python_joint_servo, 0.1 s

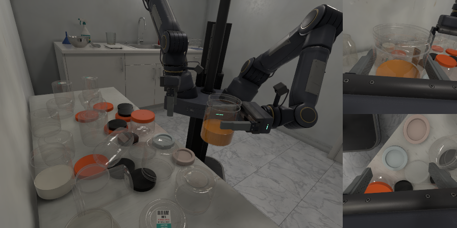R joints -2 20 13 115 152 -50 -60, 400 -154 176, 5 7 -100, 100 3 5, 110. L joints 0 48 -5 95 83 70 36, 538 0 230, 17 -98 -7, -98 -17 0, 90. Torso joints 488. Camera 1009 -85 449, -89 -10 -44, -16 98 9
right.servo_j([-0.026, 0.341, 0.227, 2.009, 2.659, -0.874, -1.045])
right.gripper.move(0.110)
left.servo_j([0.002, 0.840, -0.085, 1.659, 1.452, 1.215, 0.635])
left.gripper.move(0.090)
torso.move(0.488)

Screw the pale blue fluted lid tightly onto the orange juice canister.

right.servo_j([-0.009, 0.440, 0.195, 2.046, 2.543, -0.820, -1.099])
left.servo_j([0.002, 0.840, -0.084, 1.659, 1.453, 1.217, 0.635])
left.gripper.move(0.081)
